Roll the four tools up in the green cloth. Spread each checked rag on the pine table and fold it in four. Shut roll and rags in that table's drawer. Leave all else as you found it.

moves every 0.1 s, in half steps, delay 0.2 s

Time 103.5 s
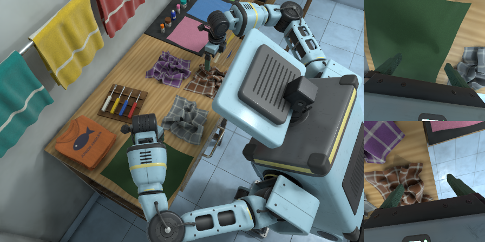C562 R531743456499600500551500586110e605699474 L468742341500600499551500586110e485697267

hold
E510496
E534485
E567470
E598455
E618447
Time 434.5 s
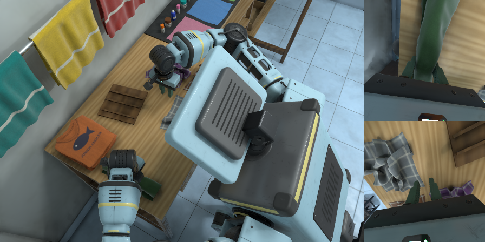C562 R479735404500600500412500548024e544697441 L451751313500600500549500587040e460697237

L491510484
L492508488
L493508490
L494508492
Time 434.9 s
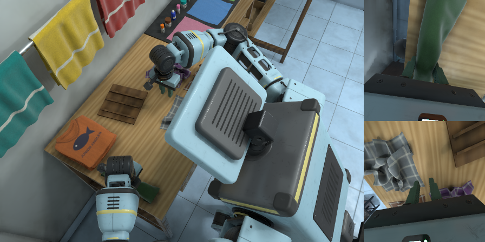C562 R479735404500600500412500548024e544697441 L449753310500600500549500587040e461699234

hold
hold
L500500500
hold
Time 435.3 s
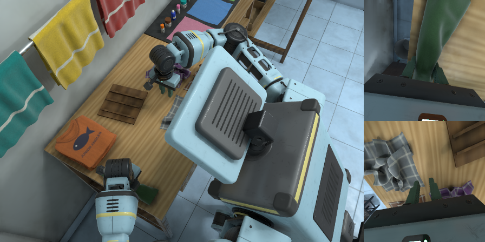C562 R479735404500600500412500548024e544697441 L448754309500600500549500587040e461700233

hold
hold
hold
L500500500500500500511
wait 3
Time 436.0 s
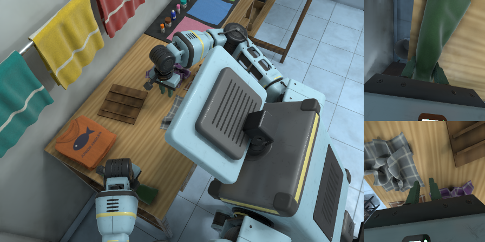C562 R479735404500600500412500548024e544697441 L448754309500600500549500587051e461700233

L500500500500500500511
hold
hold
hold
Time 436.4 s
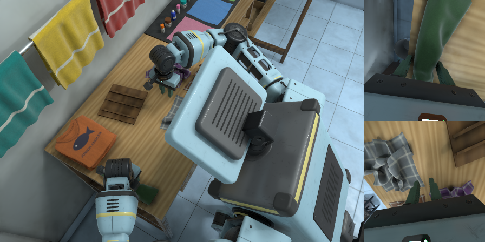C562 R479735404500600500412500548024e544697441 L448754309500600500549500587062e461700233

L500492500
L500478500
L501460502
L503446501e505468506
L503442501500500500503e505468506
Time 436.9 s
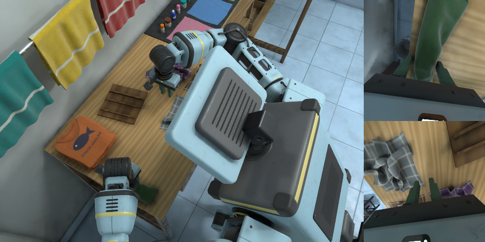C562 R479735404500600500412500548024e544697441 L448748309500600500549500587062e461698233

L501450502
L500468500
L500488500
hold
